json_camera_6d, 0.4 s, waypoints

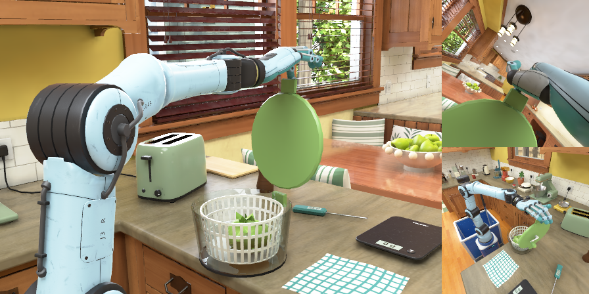R 186 -152 1131, 61 47 63, 45 -87 22, 0, tips 63 104 87, 24 47 136, 5 125 149, -15 125 145, -34 123 122. Camera 506, -3 -98 -22
{"arm": {"position": [0.186, -0.152, 1.131], "rotation": [-0.655, -0.150, 0.741, 0.446, -0.868, 0.219], "gripper": 0.000, "thumb": [0.063, 0.104, 0.087], "index": [0.024, 0.047, 0.136], "middle": [0.005, 0.125, 0.149], "ring": [-0.015, 0.125, 0.145], "little": [-0.034, 0.123, 0.122]}}

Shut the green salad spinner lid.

{"arm": {"position": [0.112, -0.137, 1.076], "rotation": [-0.702, -0.133, 0.700, 0.428, -0.864, 0.265], "gripper": 0.000, "thumb": [0.062, 0.105, 0.087], "index": [0.024, 0.046, 0.134], "middle": [0.005, 0.125, 0.149], "ring": [-0.015, 0.125, 0.145], "little": [-0.033, 0.123, 0.122]}}
